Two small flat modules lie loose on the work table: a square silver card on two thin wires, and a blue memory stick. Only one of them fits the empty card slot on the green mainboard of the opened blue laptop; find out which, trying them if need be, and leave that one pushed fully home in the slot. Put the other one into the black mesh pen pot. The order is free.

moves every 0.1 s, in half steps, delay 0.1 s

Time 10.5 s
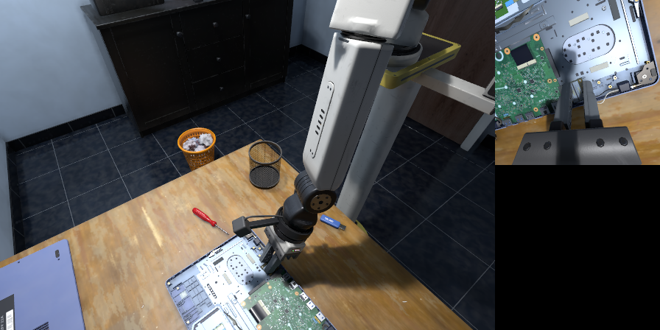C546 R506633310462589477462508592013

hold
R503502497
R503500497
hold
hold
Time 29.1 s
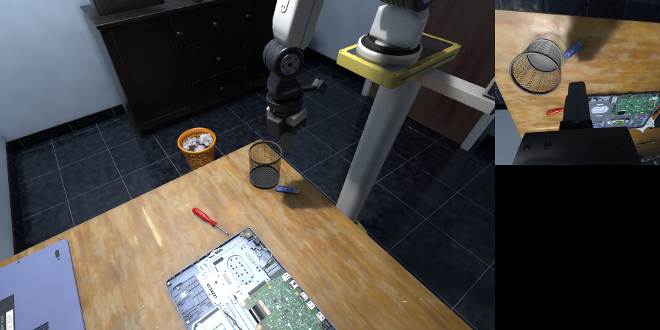C546 R520601361512599496577488437000

R500502500489404504534
R504506500502426499500
R510512498516452498500
R512516497522466500500
R512516497523468504500
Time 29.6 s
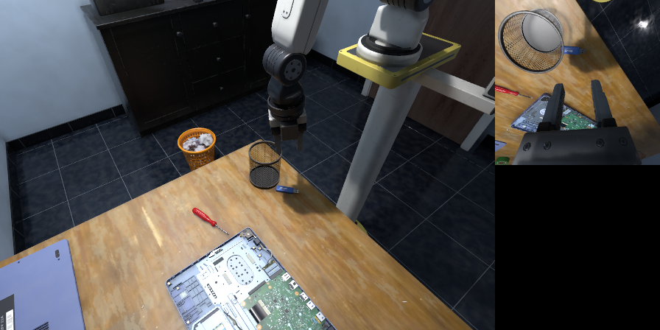C546 R521603361513599503599487504034

R513516499523468504500
R510514498524468506500
R508514499523470508500
R508514499521470509500
R506514498520468511500
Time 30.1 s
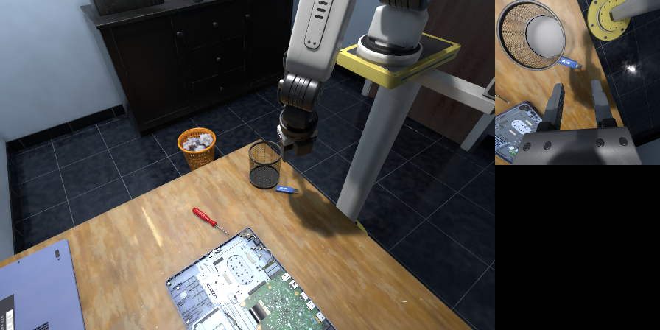C546 R524607361505596527595487530034

R506514498520468511500
R504516499520468511500
R502516499519468514500
R502516499517468515500
R502516499517468515500
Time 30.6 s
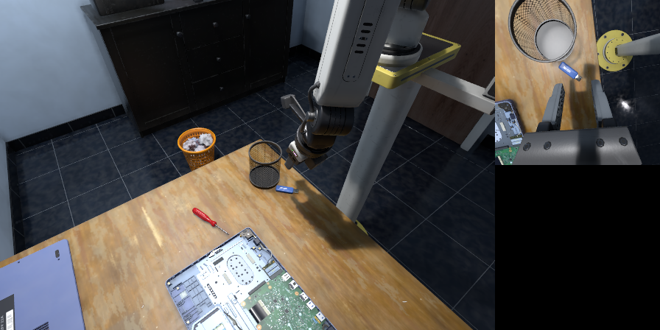C546 R525611360484589542584489554034

R500516500515466516500
R499516498513466516500
R499518498512466514500
R498520501510466515500
R496520501509464516500
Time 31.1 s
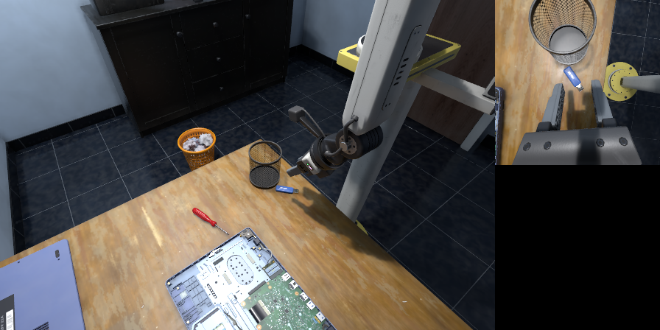C546 R525615360459580545565491575034

R496520501506464515500
R496524500503464514500
R496526500498462512500
R494528502493462509500
R494528502489466504500
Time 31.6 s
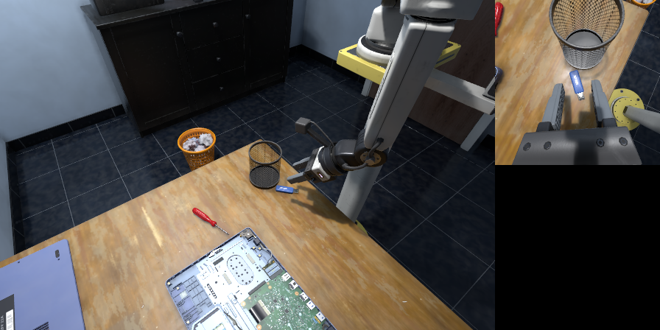C546 R524621360437571531538494592034

R496520501492478501500
hold
hold
hold
R498524501500500500497
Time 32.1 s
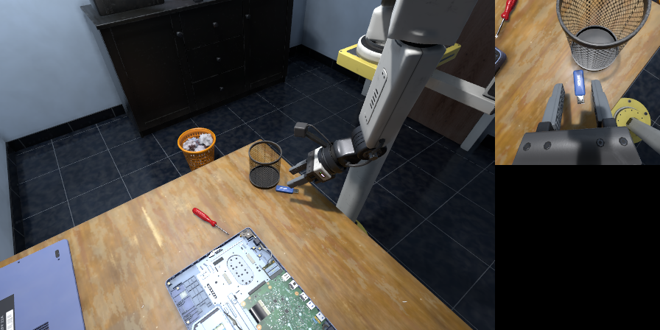C546 R523625361431571516522500597034

R496546501
R496544501
R498530501
R500522500
R500518500
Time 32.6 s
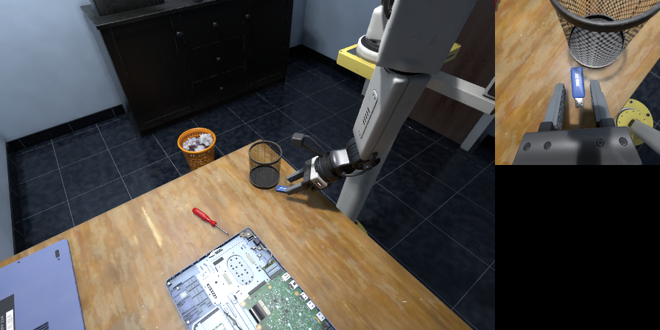C546 R523633361431571516522500597031

hold
hold
R500500500
R500500500500500500469
hold
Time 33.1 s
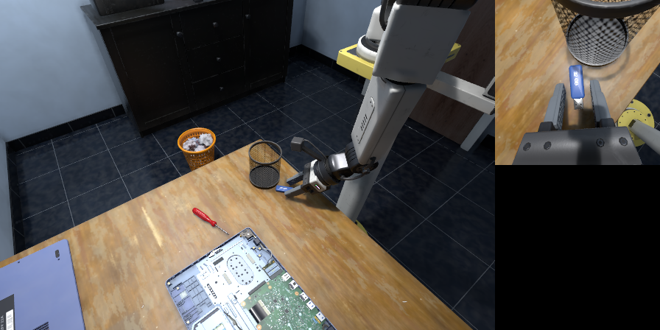C546 R523635361431571516522500597031

hold
hold
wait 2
R504482494514496497500
R511462489529494493500
R514448488533496485500
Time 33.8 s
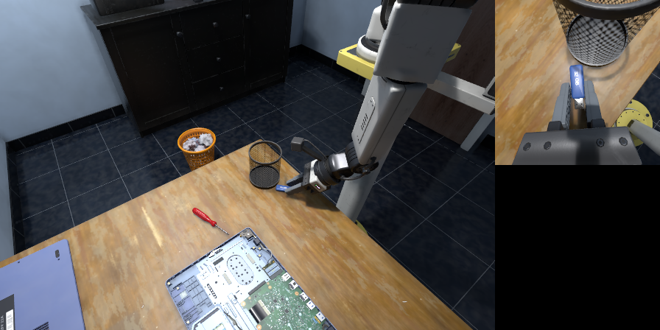C546 R523634361432571518521496598017

R513446488529500480500
R508442493524504475500
R503442497519508471500
R500442500510510466500
R498444501503510464500
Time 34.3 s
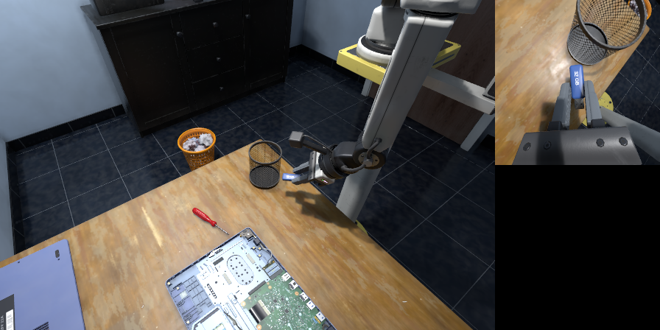C546 R525621358444575534518471594017

R498444501497508465500
R499446503490506465500
R494454507485506467500
R487464512483508468500
R477474518480510471500
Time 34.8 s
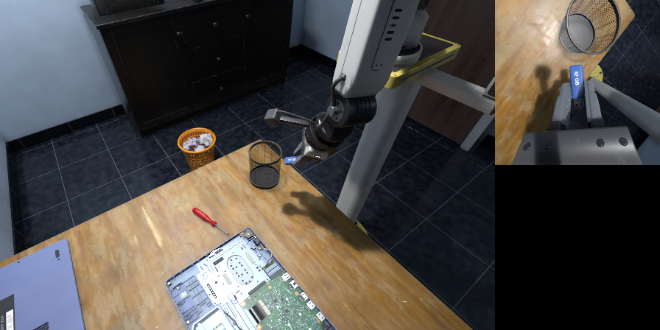C546 R525606359475591533516470594017

R469484525477510475500
R463494530474510478500
R458502534474512483500
R453504538473510492500
R453506538475508497500
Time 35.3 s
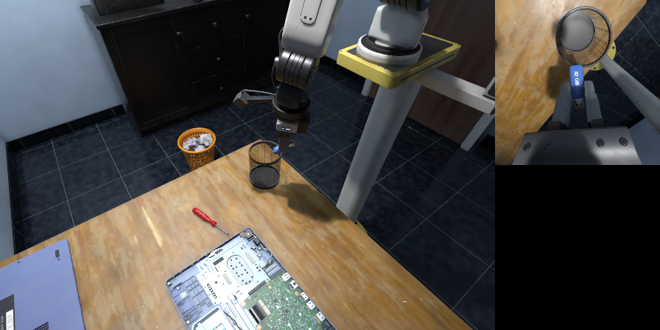C546 R516602366498599514520487597017

R463504530480504499500
hold
R495500504
R500500500500500500500
hold
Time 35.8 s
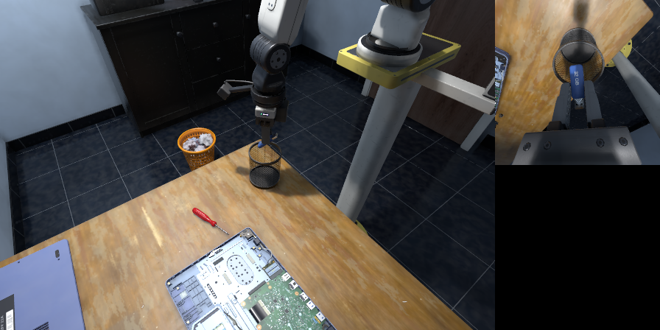C546 R509603372500600500524500597017

hold
R501522502
R499546503
R499566503
R498574501
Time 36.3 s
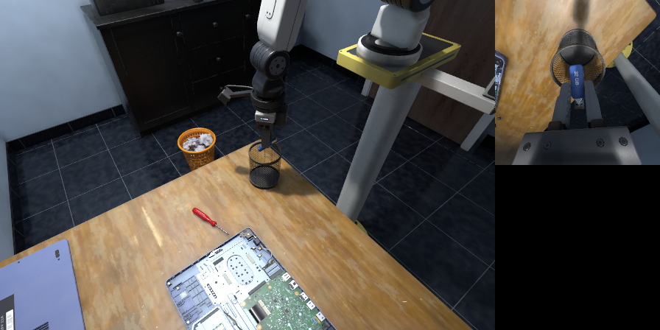C546 R509607372500600500524500597017

R500580500
R500576500
R500558500
R500538500
R500518500
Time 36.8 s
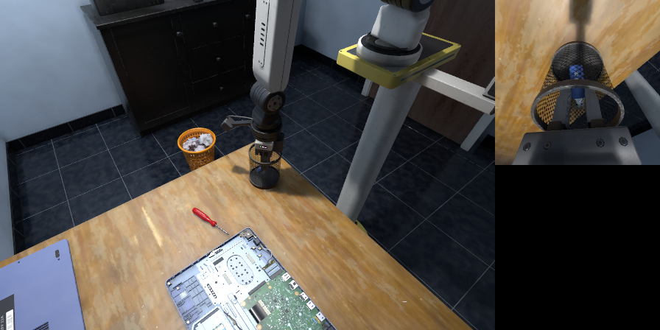C546 R509625372500600500524500597017

hold
hold
R500500500500500500510
hold
hold
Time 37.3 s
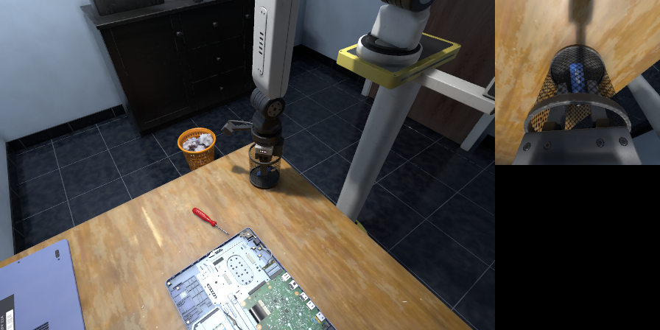C546 R509629372500600500524500597027

hold
R500494500
R500472500
R500450500
R499438498
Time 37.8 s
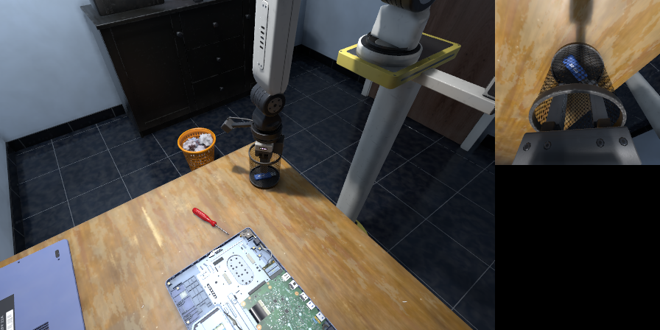C546 R509625372500600500524500597027

R500436500500500500523
R500434500
R500432500
R499424498
R500424500
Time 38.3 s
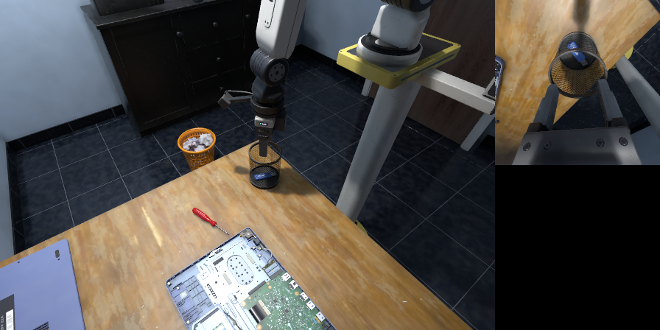C546 R509607372500600500524500597050

R500450500
hold
hold
hold
hold
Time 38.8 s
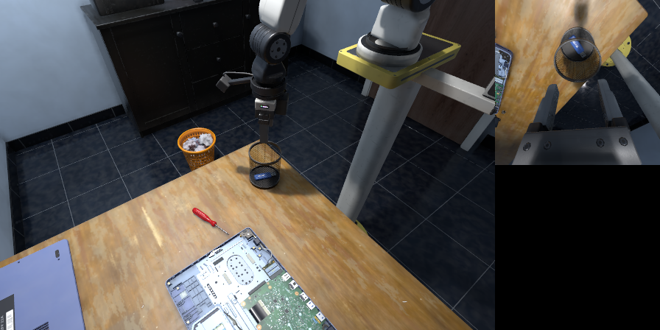C546 R509599372500600500524500597050

hold
hold
hold
hold
hold
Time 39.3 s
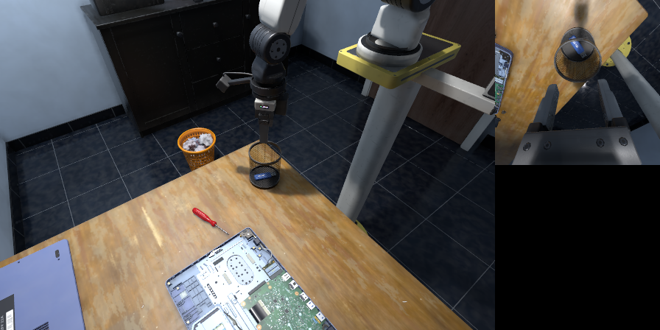C546 R509599372500600500524500597050

done
